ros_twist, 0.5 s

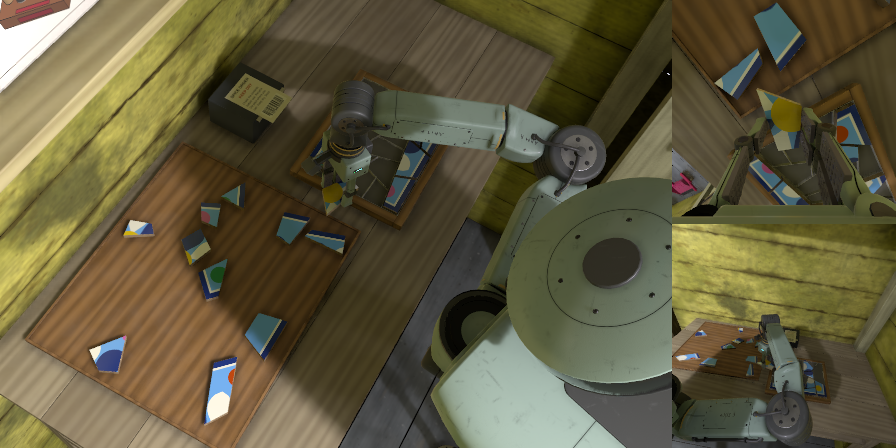R 617 -124 71, -1 0 -100, 97 -26 -1, 42. Base. Camera 172 477 1267, 29 -39 -87, -70 -71 9

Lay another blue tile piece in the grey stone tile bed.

twist: {linear: {x: 0.036, y: -0.236, z: -0.002}, angular: {x: 0.02, y: -0.01, z: -1.55}}
gripper: {position: 0.036}
cmd_vel: {linear: {x: 0.000, y: 0.000}, angular: {z: 0.000}}
